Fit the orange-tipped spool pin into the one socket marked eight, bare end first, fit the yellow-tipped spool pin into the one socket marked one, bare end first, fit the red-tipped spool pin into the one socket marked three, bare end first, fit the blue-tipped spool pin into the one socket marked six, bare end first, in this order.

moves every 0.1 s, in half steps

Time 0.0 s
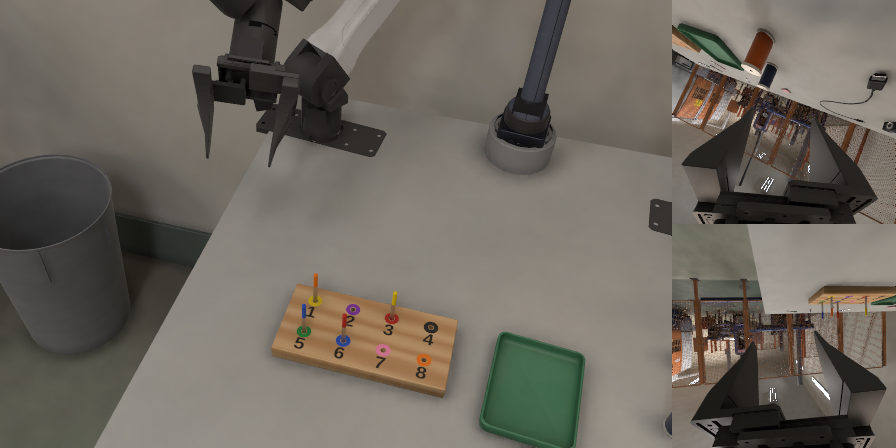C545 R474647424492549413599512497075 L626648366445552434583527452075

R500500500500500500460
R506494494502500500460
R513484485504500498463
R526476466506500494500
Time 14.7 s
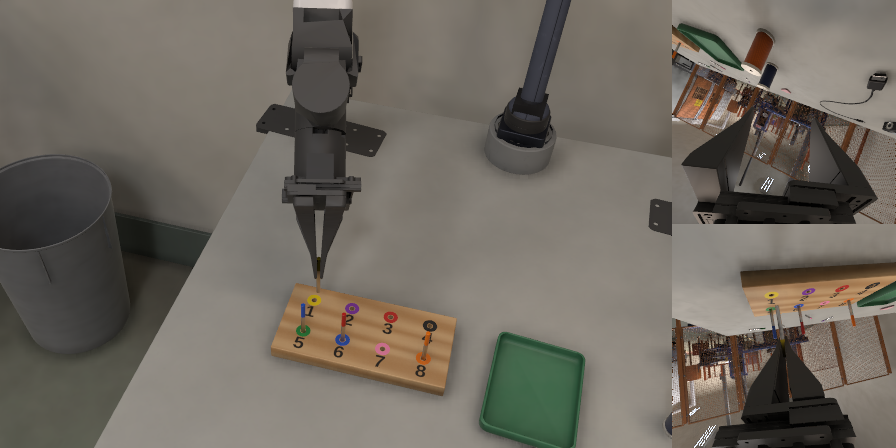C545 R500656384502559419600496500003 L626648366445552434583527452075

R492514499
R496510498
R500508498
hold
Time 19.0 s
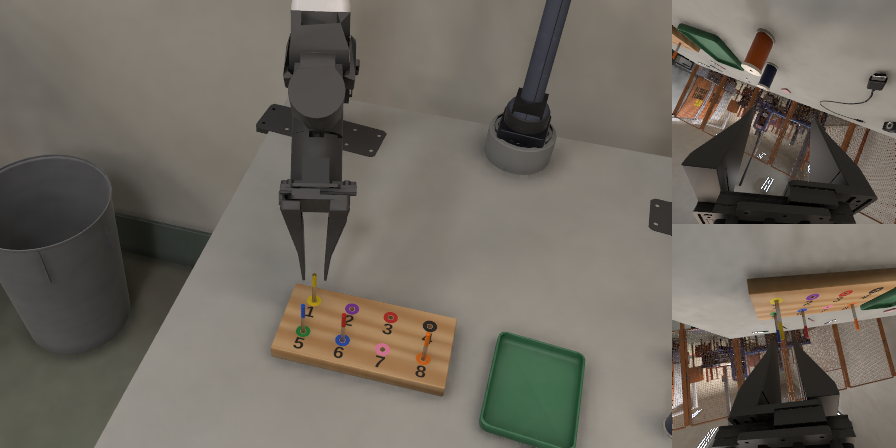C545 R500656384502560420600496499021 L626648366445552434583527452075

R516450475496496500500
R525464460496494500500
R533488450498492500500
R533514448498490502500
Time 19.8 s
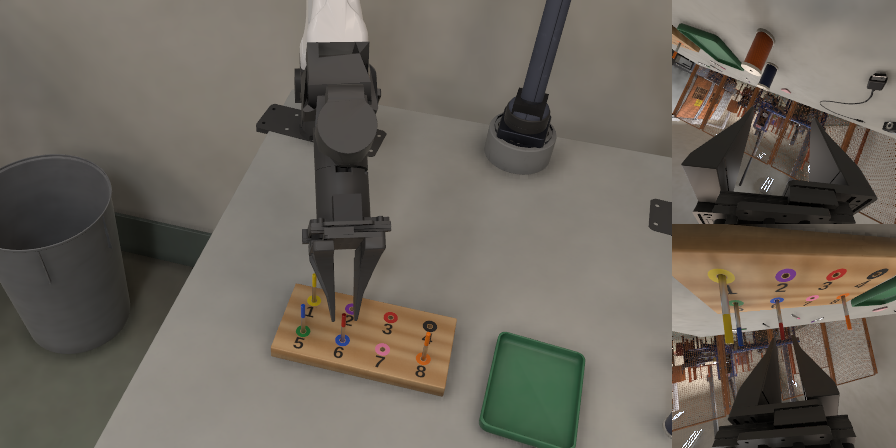C545 R508658369508558419600497508021 L626648366446552434584527452075

R502534496
R500530502
R500520502
hold
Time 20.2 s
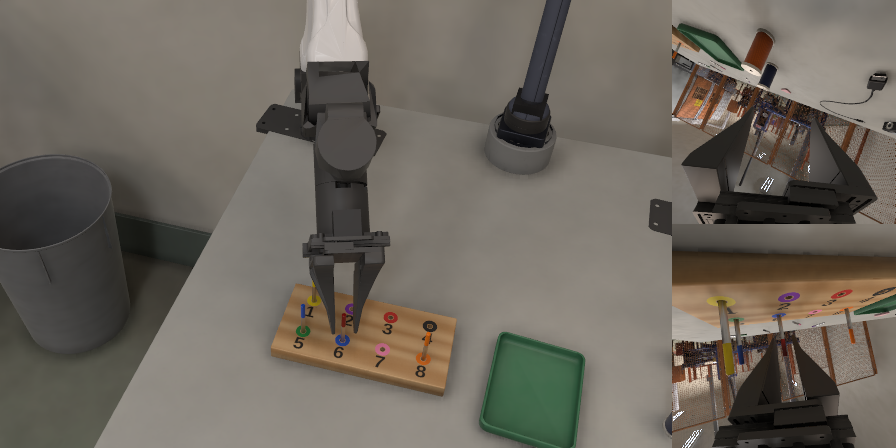C545 R508662369508558419600497508021 L626648366445552434583527452075

R500506502
hold
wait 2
R498504500500500500492
R496504500500502500478
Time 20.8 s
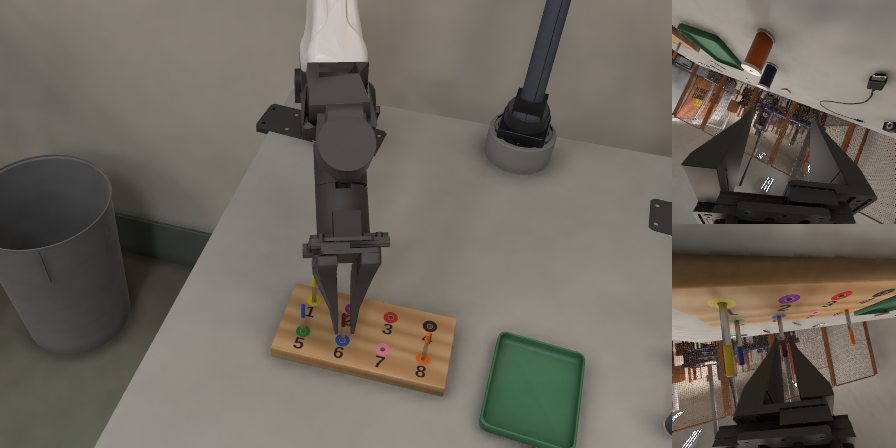C545 R508663369508558419600497507005 L626648366446552434584527452075

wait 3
R498502500
R498494498498500500500
R500482498
R500474498
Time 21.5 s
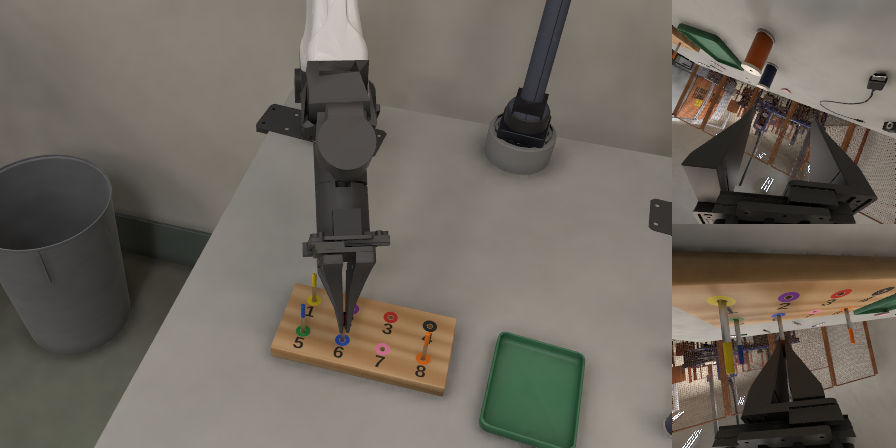C545 R508661369508558419600497508004 L626648366446552434584527452075

R500466496
R498462496496500500500
R496460496
R500466498
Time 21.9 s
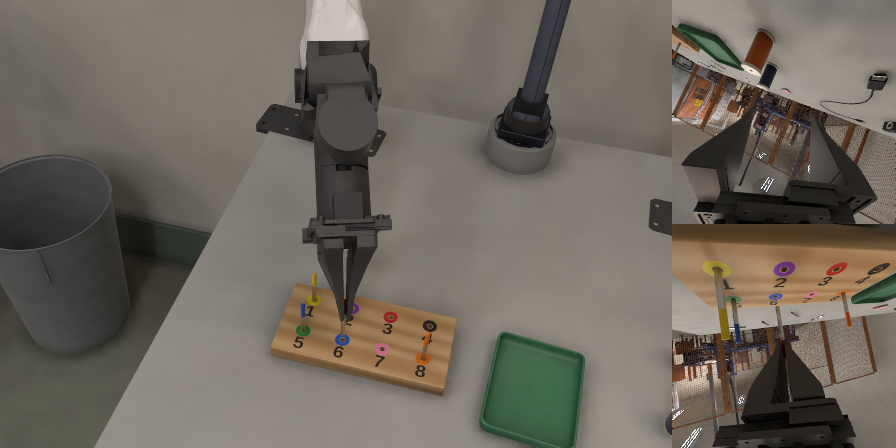C545 R508656369508557418600497508004 L626648366446552434584527452075

R500474498
R500484498
hold
hold
R506490502498498500500
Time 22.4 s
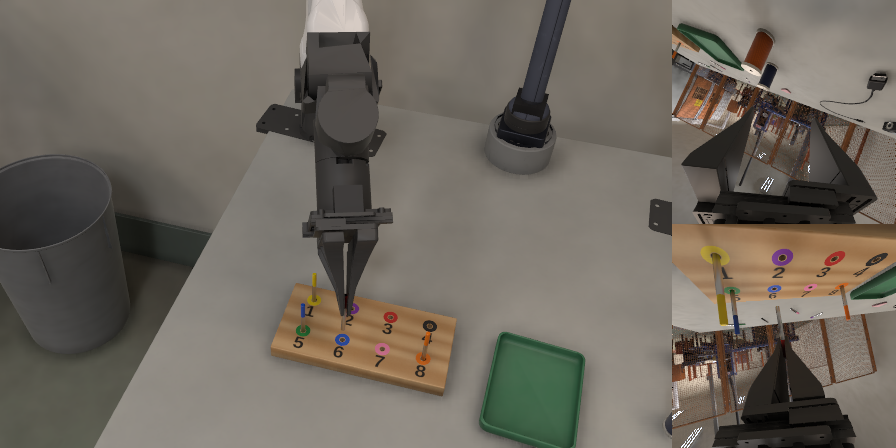C545 R508654369508557418600497508004 L626648366446552434584527452075

R519490509498496500500
R531492518500492500500
R542498529502488500500
R548506535502486500500
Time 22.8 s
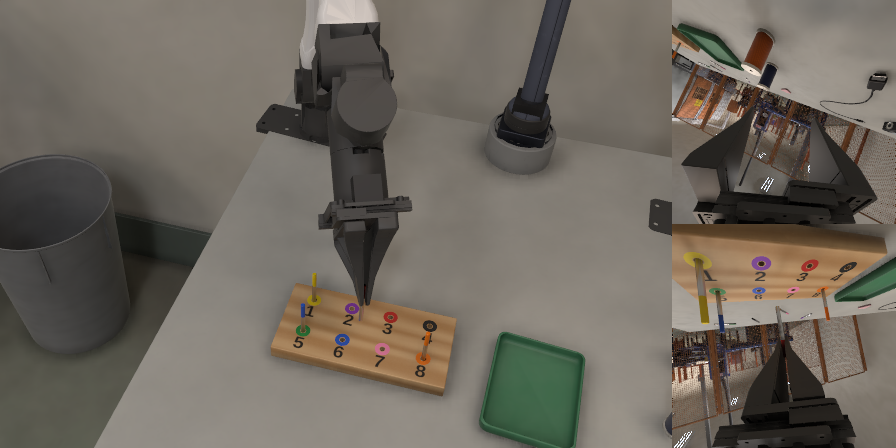C545 R514653373513557419599497514004 L626648366445552434584527452075

R548510535502486500500
R544514531504486500500
R534514524502490500500
R519516517500494498500
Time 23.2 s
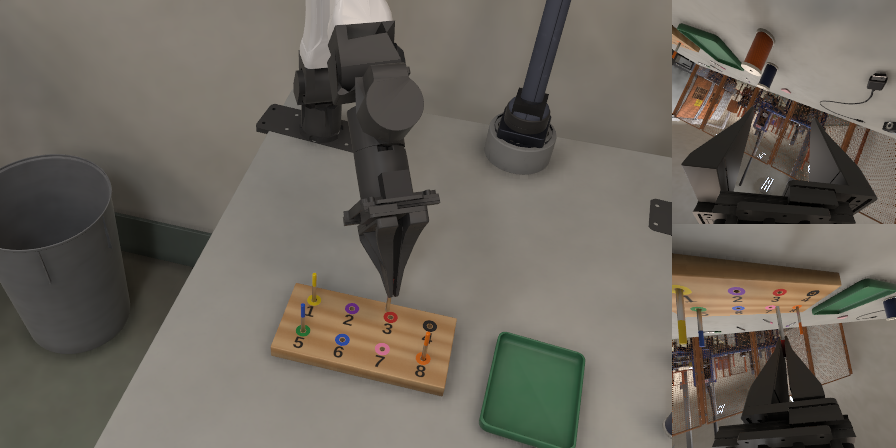C545 R522656378520559421597497522004 L626648366446552434584527452075

R511516509
R504512504
hold
R502504500
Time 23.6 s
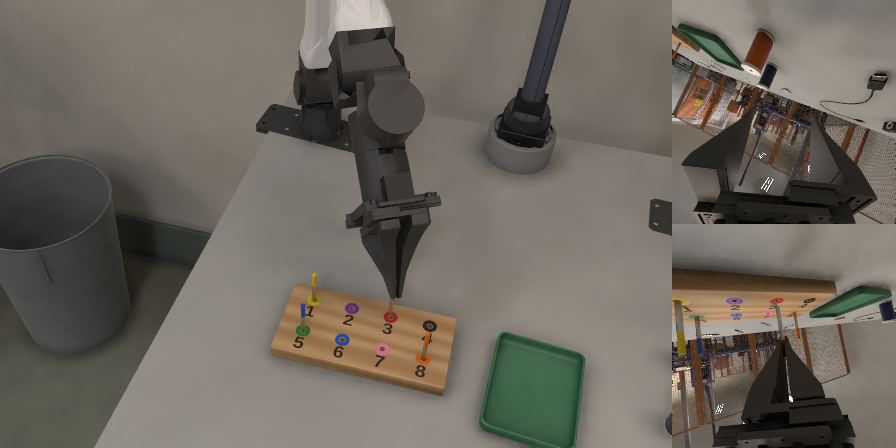C545 R523657378520558421597496523004 L626648366445552434583527452075

R502506500
hold
hold
R502504500
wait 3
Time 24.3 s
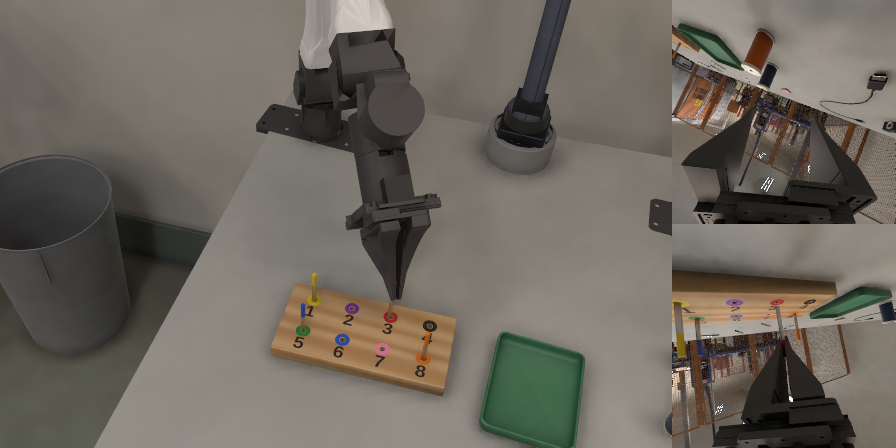C545 R523658378521558421597496523004 L626648366445552434584527452075

R502508500
R500512500
R502512502502500498500
R502510502
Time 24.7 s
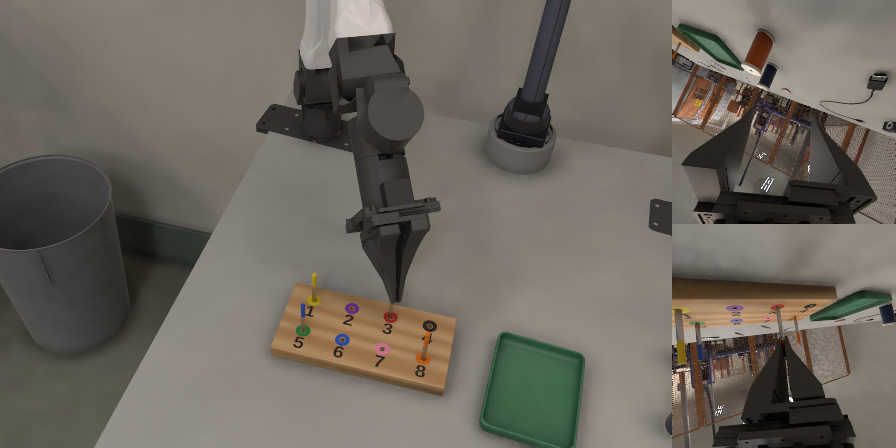C545 R523659378521558422597496522004 L626648366446552434584527452075

R500512504502500500500
R498518506506500502500
R497522510
R499526514510500501500
R497530514
R495534514
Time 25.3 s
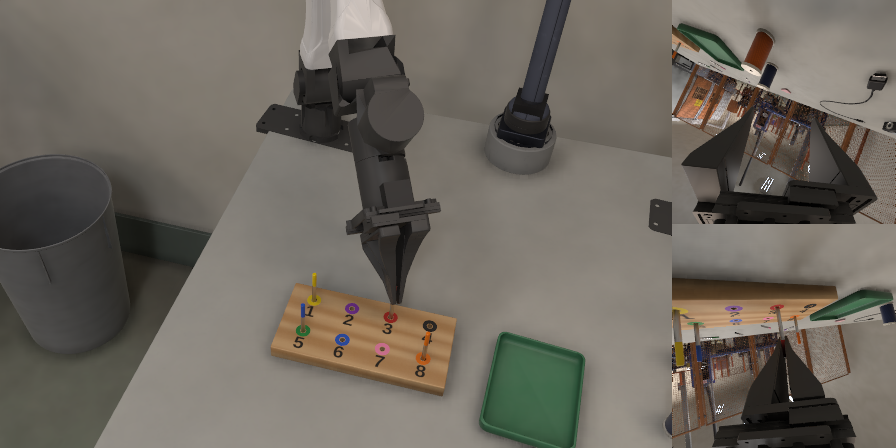C545 R523660378521558421597496522004 L626648366446552434584527452075

R497532514
R499524510506500502500
R498518506
R498516504502498502500
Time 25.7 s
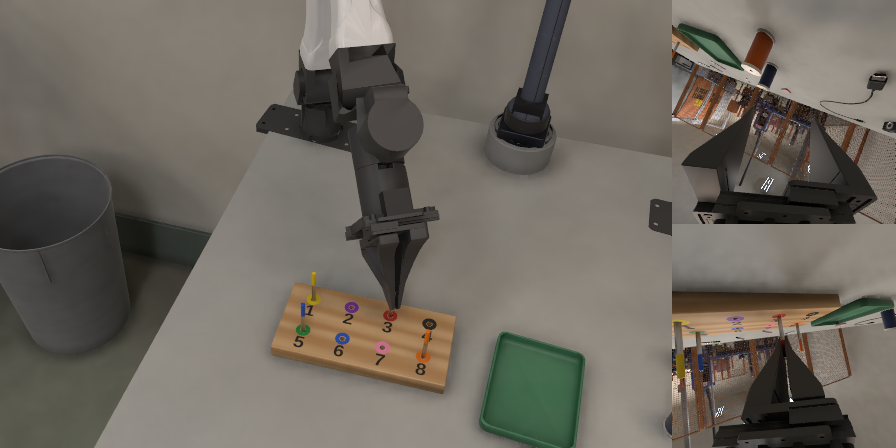C545 R523663378520559422597496522004 L626648366445552434583527452075

R498514504
hold
hold
R500500500500500500500
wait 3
R500502500500500500518
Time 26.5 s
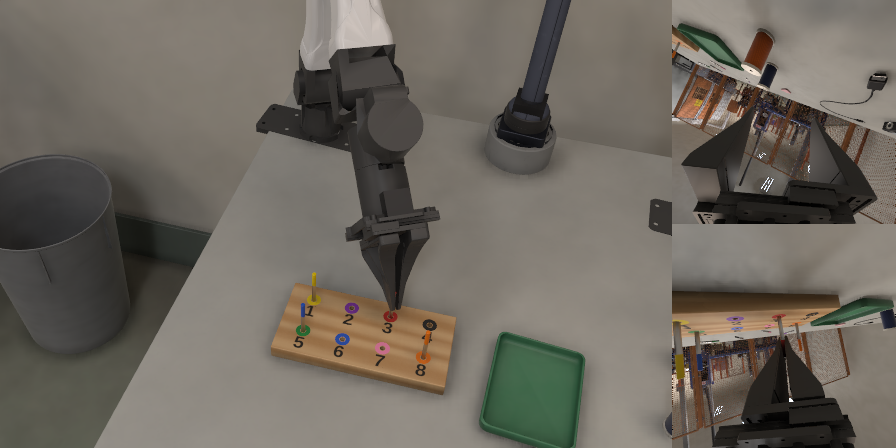C545 R523662378521559422597496523004 L626648366445552434584527452075

hold
hold
hold
hold
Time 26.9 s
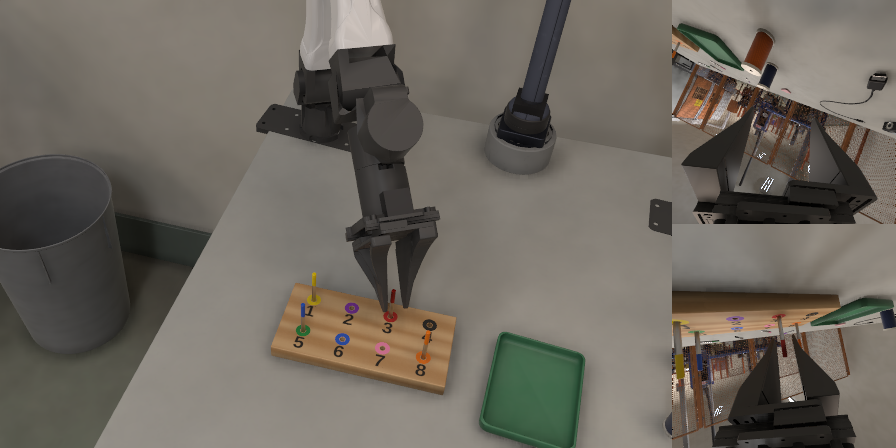C545 R523662378521559422597496523022 L626648366445552434584527452075

R500500504502500500500
R498498506
R498484504
R502462502502500500500
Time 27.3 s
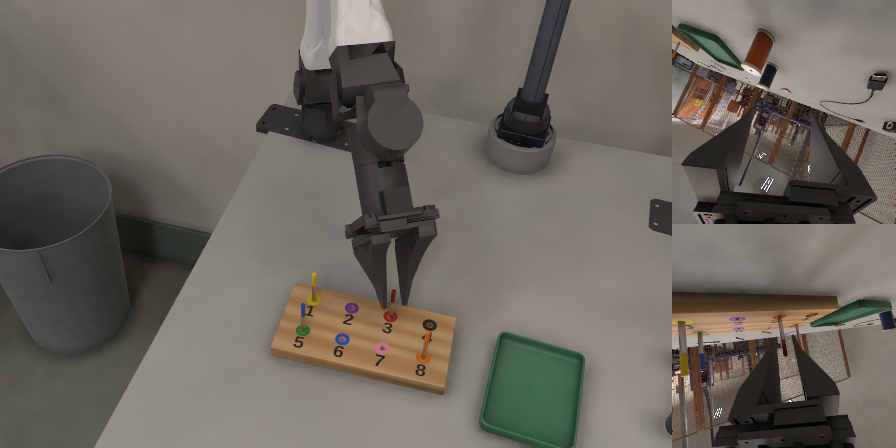C545 R523661379521560423597496523022 L626648366446552434584527452075

R496444498500502500500
R492440497498506500500
R480448495498512500500
R463458490498520500500
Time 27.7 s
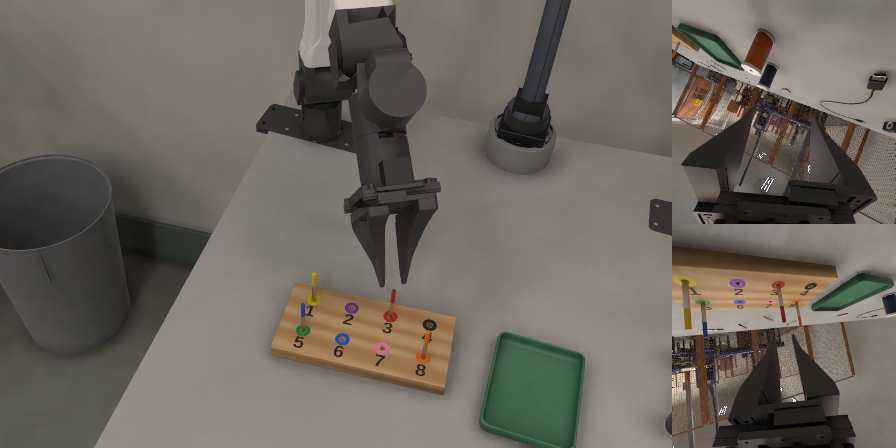C545 R519651378514560421599497516022 L626648366445552434583527452075

R447470486498530500500
R435482482498536500500
R429492481498538500500
R426500479498540500500
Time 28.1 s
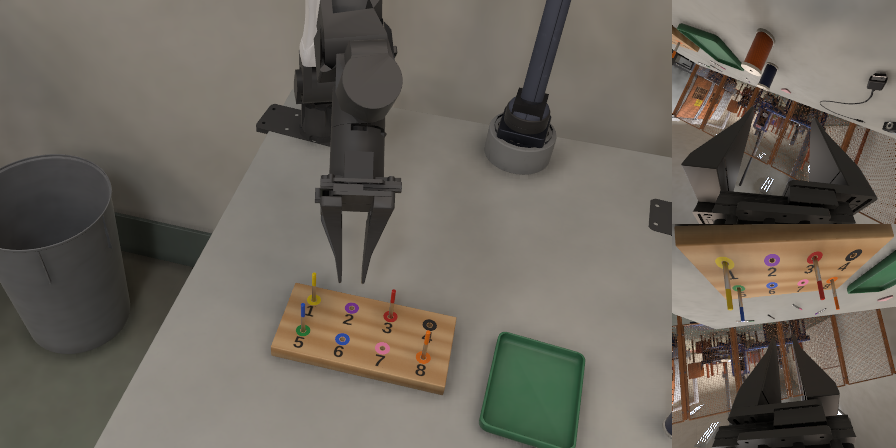C545 R507649376497559419600497494022 L626648366445552434584527452075

R435514480498536500500
R441526482498534500500
R451538485498526500500
R465548492500518500500
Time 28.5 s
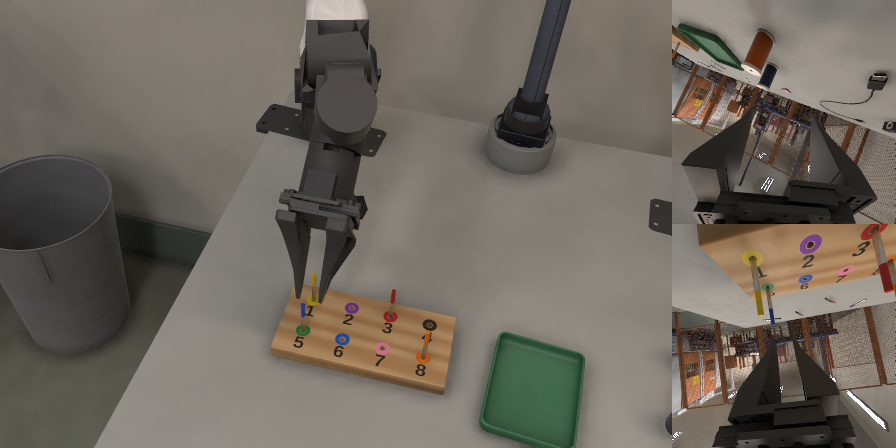C545 R496654373481558421597497474022 L626648366446552434584527452075

R480550497500510500500
R492546499500506500500
R496536500
R496528500
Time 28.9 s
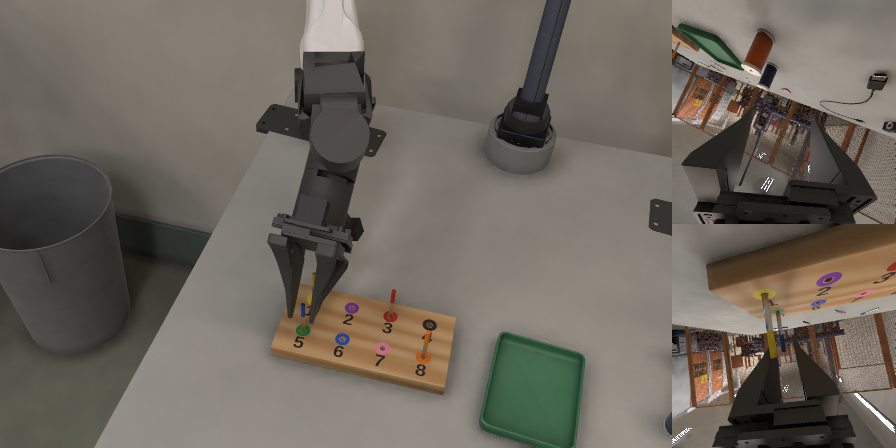C545 R495662372478558421596497471022 L626648366445552434584527452075

R498516500
hold
hold
R500506502500500500492
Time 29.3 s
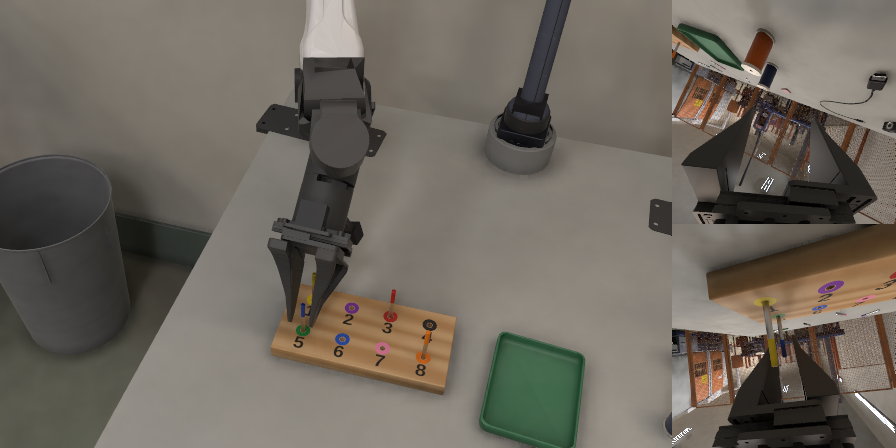C545 R495663372478558421596497471019 L626648366445552434583527452075

R500506502500500500478
hold
R496504500
hold
R500502500
R500492498
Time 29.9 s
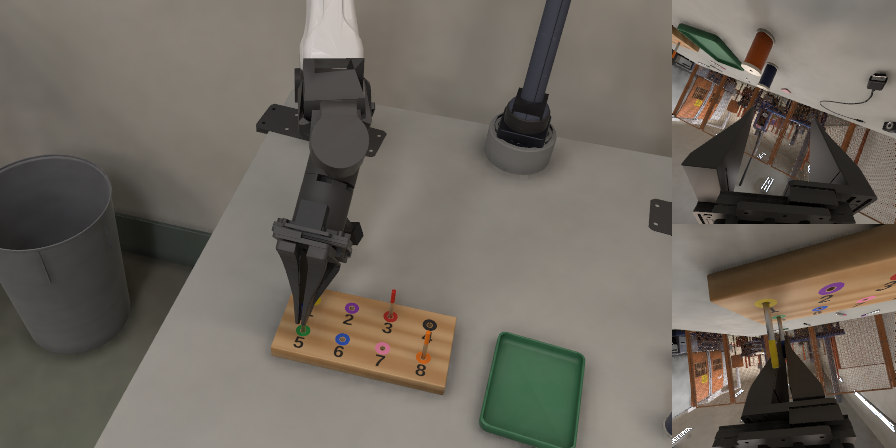C545 R495663372478558421596497471004 L626648366445552434584527452075

R500482494498502500500
R500472494
R500464496
R500458496
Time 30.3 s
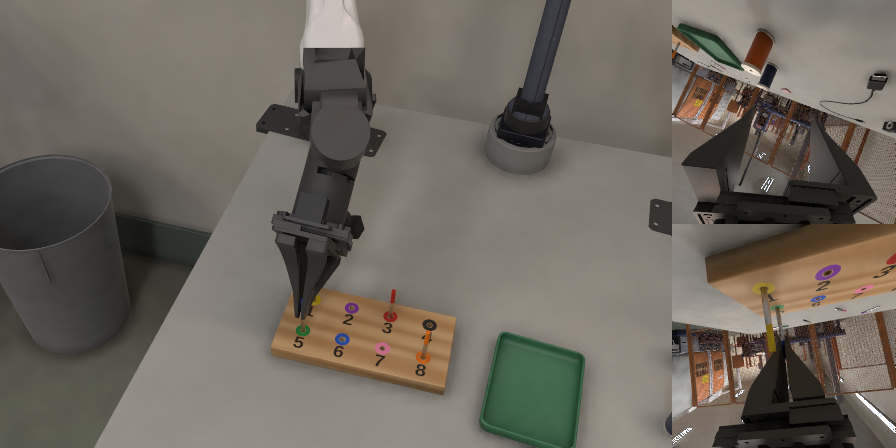C545 R495659372478558422596497471004 L626648366446552434584527452075

R500458498
R500466498
R500476498
R500484498
